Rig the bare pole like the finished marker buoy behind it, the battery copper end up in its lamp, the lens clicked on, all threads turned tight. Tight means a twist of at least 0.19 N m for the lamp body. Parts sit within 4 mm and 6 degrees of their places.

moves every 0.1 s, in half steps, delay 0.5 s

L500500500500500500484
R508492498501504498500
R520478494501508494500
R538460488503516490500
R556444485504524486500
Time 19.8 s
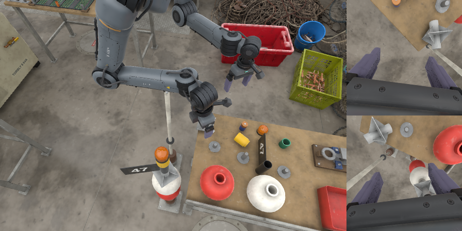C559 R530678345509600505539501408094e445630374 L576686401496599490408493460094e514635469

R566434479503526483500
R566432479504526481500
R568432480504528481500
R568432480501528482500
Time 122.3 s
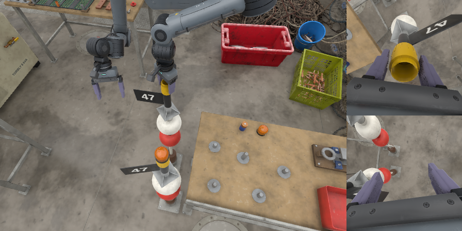C559 R432677380505590458400501490094e431673478 L494677394499600500427500568060e559573392

L500502500500394500500e497500501
L500500500500394500500e500502500
L500500500500394500500e496494502
L500500500500394500500
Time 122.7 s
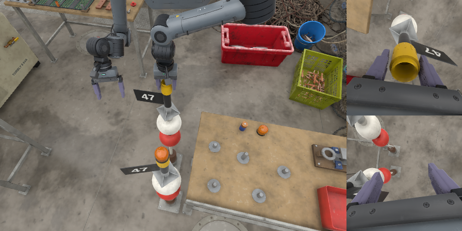C559 R433677380505590458400501490094e431672478 L494677394500600500400500494060e561579391

L500500500500392500500e500498500
L500500500502394501485
L500498500502394501500e500500500
L500500500501400498500e497492501
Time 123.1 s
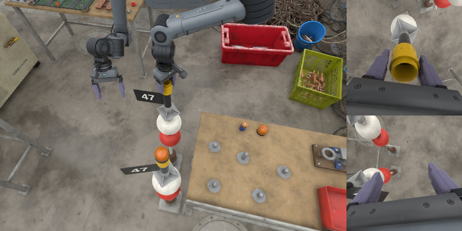C559 R433677380505590458400501490094e432672478 L494677394500600500436500424060e561579391

L500500500500438500500
L500500500500480500500
hold
L500500500500500500500
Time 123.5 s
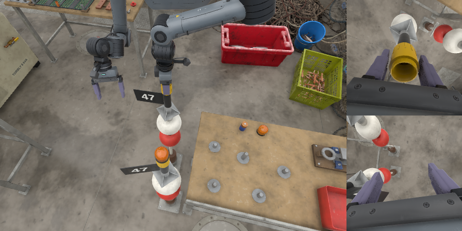C559 R432677380505590457400501490094e431673478 L494677394499600500511500401060e561579391

L500500500500500500494
hold
hold
L500500500500546500500
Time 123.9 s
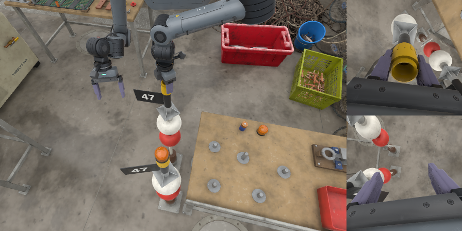C559 R432677380505590458400501490094e431673478 L494677394500600500547500412049e561579391

L500500500500594500500e490470505
L500500500500608500500
L500500500500608500500
L500500500500610500500
L500500500500610500500e485464510
L500500500500610500500
L500498500500608500500
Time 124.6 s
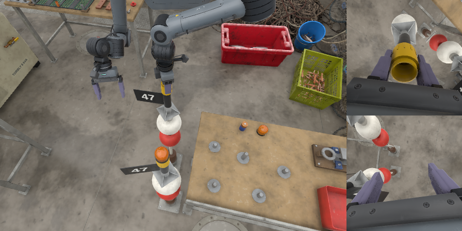C559 R433677380505590458400501490094e431673478 L494677394500600500515500401049e560576391

L500498500499610502500e482464515
L500498500499610502500
L500498500499610502500
L500498500499608502500
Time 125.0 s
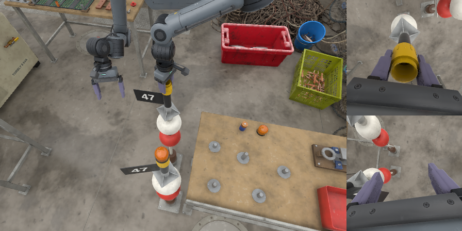C559 R433677380505590458400501490094e431672478 L494677394500600500436500423049e557569393

L500498500499608502500e489480510
L500498500499610502500e493486508
L500498500499610502500e504496500
L500498500499610502500e505500499
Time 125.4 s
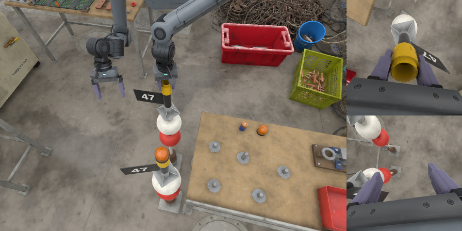C559 R432677380505590458400501490094e431672478 L494677394500600500400500495049e553562396

L500498500499610502500e505500499
L500498500499610502500e505500499
L500498500499608502500e502496501
L500498500500608500500e505500499
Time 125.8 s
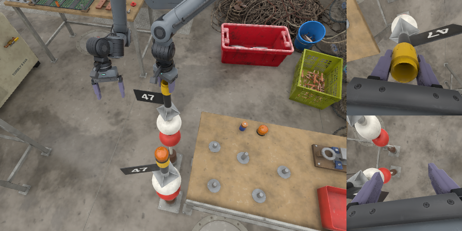C559 R432677380505590458400501490094e431672478 L494677394500600500429500570049e549557398

L500498500500610500500e505500499
L500498500500610500500e503498499
L500498500500610500500
L500496500500608500510
